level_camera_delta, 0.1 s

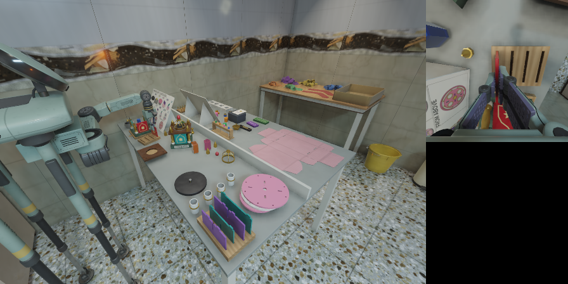R -481 577 1221, 0 100 0, -67 0 -74, 4. Base. Camera 663, -2 51 86, 100 4 0

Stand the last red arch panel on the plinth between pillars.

R500475500500500500496 B500500500
